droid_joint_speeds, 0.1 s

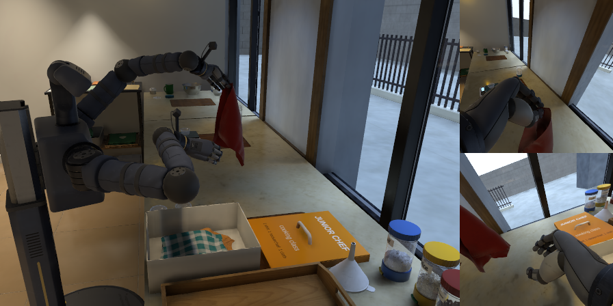R joints 96 58 -83 140 39 -84 146, 512 -151 237, 58 56 -59, 71 -70 4, 39, tips 15 20 124, 21 74 126, 4 74 126, -13 74 122, -28 77 109. L joints 133 3 -106 64 72 -86 129, 676 10 454, 68 -23 -70, -47 -87 -17, 0, tips 15 -33 123, 22 -46 124, 4 -45 125, -13 -47 122, -28 -48 110. Torso joints 560. Base. Camera -43 -1274 707, 46 81 -35, 87 -49 1

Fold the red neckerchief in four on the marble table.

[-0.11, -0.69, -0.07, -0.26, -0.40, -0.50, 0.42, 0.60, 0.000, 0.000, 0.000, 0.000, 0.000, 0.000, 0.000, 0.000, 0.000, 0.000, 0.000, 0.000, 0.000, 0.000, 0.000, -0.01, -0.23, -0.03, -0.29, 0.02, -0.25, 0.09, 1.00, 0.000, 0.000, 0.000, 0.000, 0.000, 0.000, 0.000, 0.000, 0.000, 0.000, 0.000, 0.000, 0.000, 0.000, 0.000, 0.000, 0.000, 0.000, 0.00]
